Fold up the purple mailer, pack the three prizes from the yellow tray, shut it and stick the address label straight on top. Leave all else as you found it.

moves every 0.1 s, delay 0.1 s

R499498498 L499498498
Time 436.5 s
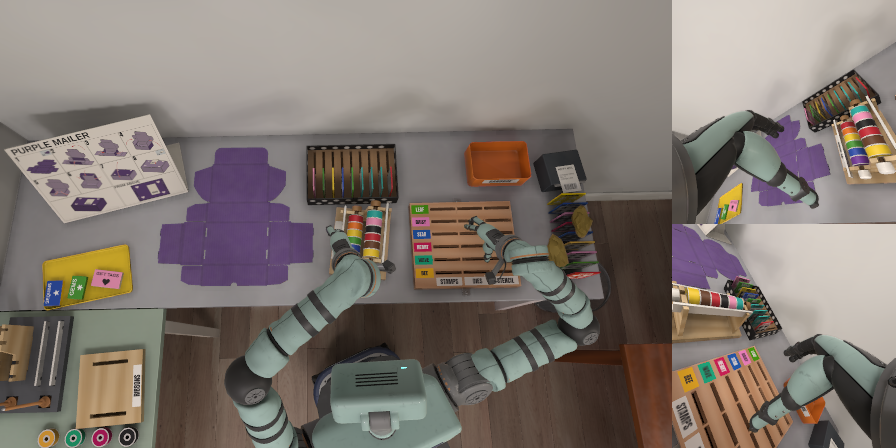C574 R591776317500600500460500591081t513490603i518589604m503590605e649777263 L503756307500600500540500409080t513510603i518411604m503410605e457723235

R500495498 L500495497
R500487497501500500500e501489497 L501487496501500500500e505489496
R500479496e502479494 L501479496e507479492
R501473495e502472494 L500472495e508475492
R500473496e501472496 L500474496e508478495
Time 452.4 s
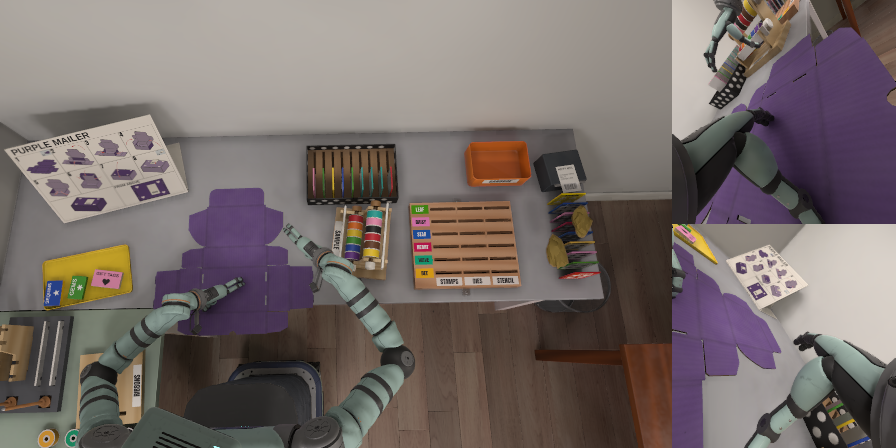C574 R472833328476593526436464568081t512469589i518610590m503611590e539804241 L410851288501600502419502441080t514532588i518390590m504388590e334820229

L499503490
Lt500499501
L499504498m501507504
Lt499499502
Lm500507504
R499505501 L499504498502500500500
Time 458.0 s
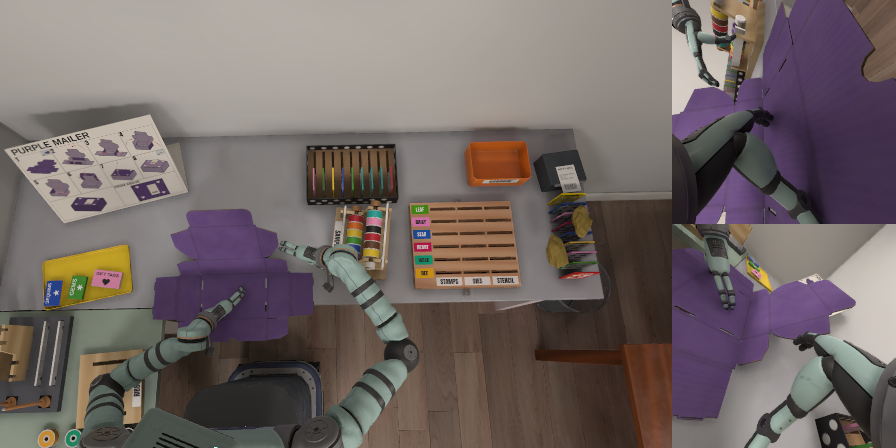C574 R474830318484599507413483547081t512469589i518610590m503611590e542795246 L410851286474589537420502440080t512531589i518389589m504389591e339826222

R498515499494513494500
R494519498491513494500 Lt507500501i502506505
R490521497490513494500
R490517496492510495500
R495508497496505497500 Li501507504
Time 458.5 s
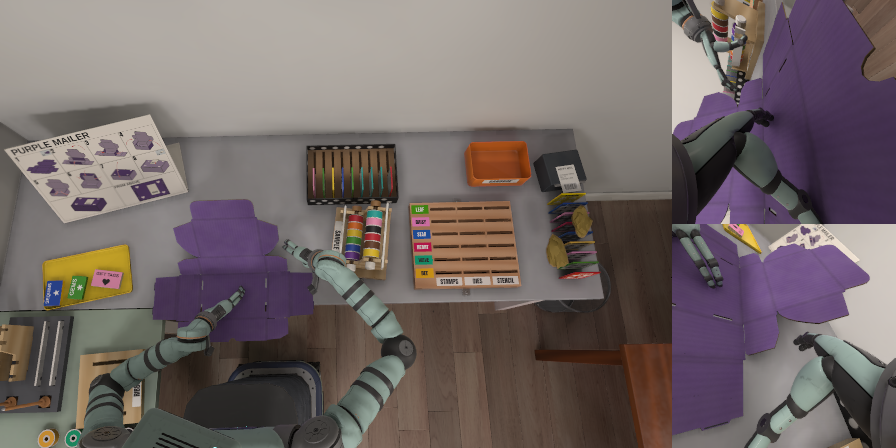C574 R472841316495600494426500568081t512469589i518610590m503611590e539795249 L410851286474589537420502440080t513531589i518389590m504389591e339826222

Lt506500500
R499499500500500500500
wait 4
Li502507505
hold
hold
R492509493
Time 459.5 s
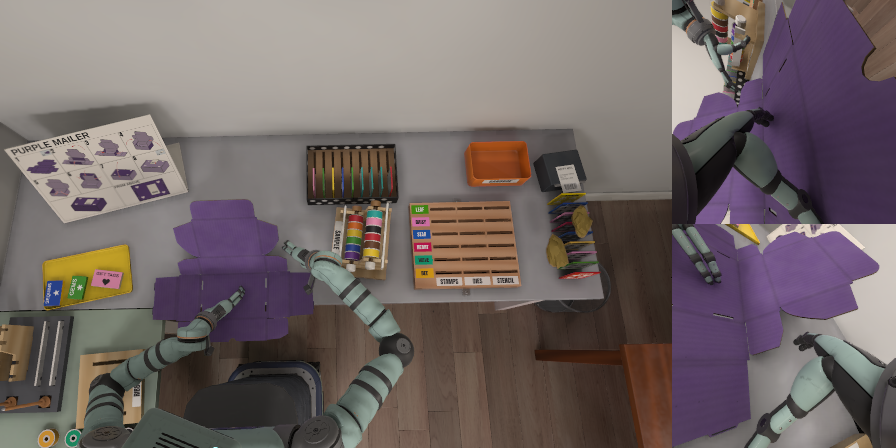C574 R471841316496600493427502568081t512469589i518610590m503611590e538795249 L410851286474589537420502440080t513531589i518390589m504389591e339826222

R485516486499499500500
R491504480500497501500
R499489476502494501500
R499485473503491501500
R493489472502489501500i501499500 Li501507505
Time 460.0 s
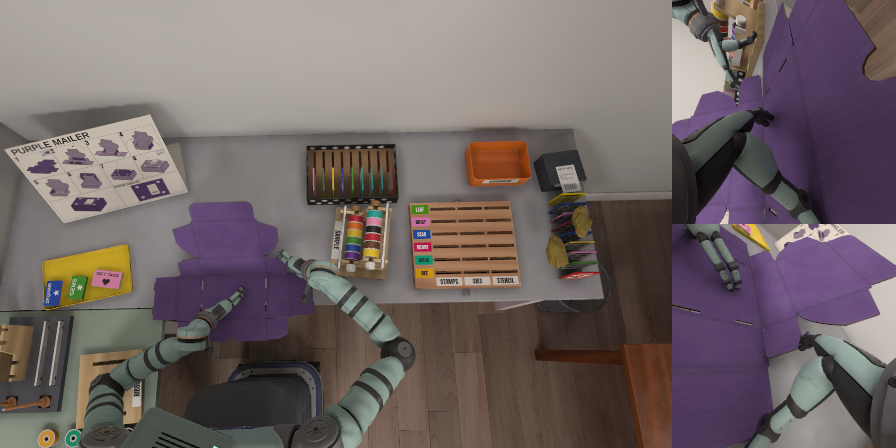C574 R468842307495600494423500564081t512469589i517611590m503611590e542796244 L410851286475589537420502440080t513531589i518390589m504389591e339826222

R484495476502486501500
R478501482502484501500
R475504491502483501500i502500500
R474505501503482501500
R476508510503482501500
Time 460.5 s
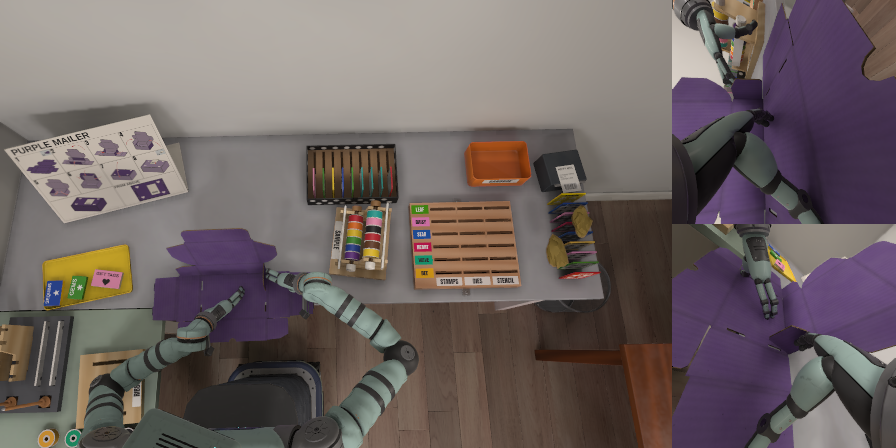C574 R458842298494600498408495539081t512469589i517609590m503611590e538799247 L410851286474589537420502440080t513531589i517390590m504389591e339826222

R479512515502482501500
R483512519502482501500i500501500 Lt505499501i503506505
R487511520503484500500
R493507512502490500500i499500500
R500500503m500501500 Lt504499501i503506504
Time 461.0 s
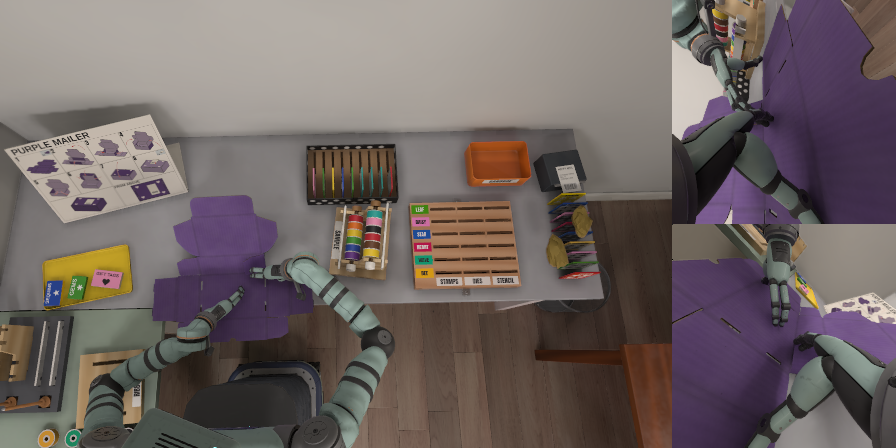C574 R449848307493600500401493508081t512469589i519611590m504610590e524802255 L410851286474589537420502440080t514531589i517390590m504389591e339826222

R514487496 L499501500494501501500
R528477492 L498499502487503502500
R538482493 L497498504486506501500i505506504
R539493492 L497499505487508500500t498500500
R521499476500500502500 L496501505488511500500t496501499
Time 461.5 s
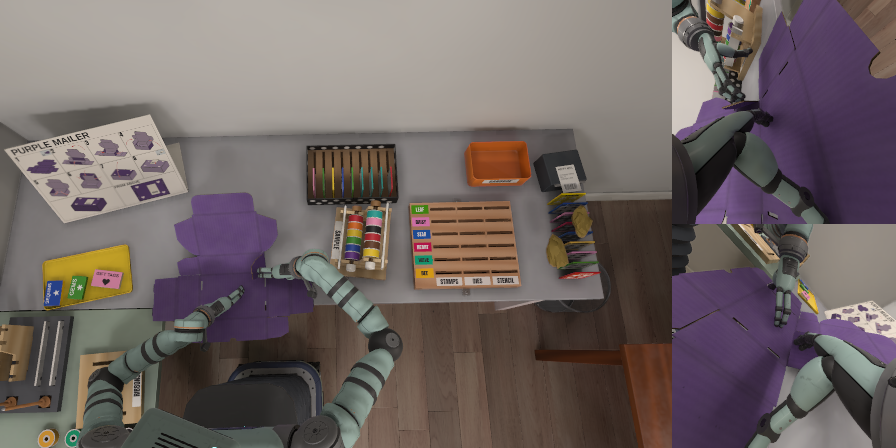C574 R462842305492600500401492507081t512469589i518610590m504611591e536798249 L409850287477594524416494446080t517531589i516390590m504389591e337821229

R501501457500499504500 L495502506489513499500i506507504
R493501448500499504500 L494502507489513499500i506507504
R491501447500499505500 L495502507489513499500t499500500
R490503448500499506500 L495502507490513499500m500501501e502491514
R488505448499500506500 L495503507490513499500
